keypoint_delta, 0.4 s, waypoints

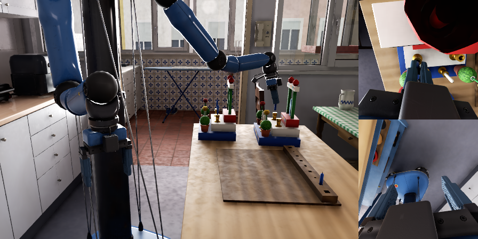R -181 329 654, 0 100 0, -83 0 -56, 94. L 507 314 1460, 23 97 -10, -40 0 -91, 9. Base. Camera 495, 0 27 96, 100 0 0

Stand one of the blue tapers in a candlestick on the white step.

R500500500 L500506498504500509496500493 B500500500
